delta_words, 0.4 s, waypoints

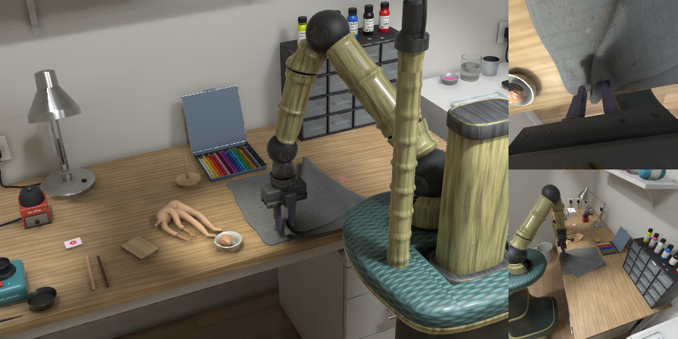R 25 1006 1450, 0 100 0, 93 0 37, 26. Camera 1050, -3 50 87, 100 6 0

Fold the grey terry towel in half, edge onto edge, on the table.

R right 40 up 33 away 35 cw 8 open 2
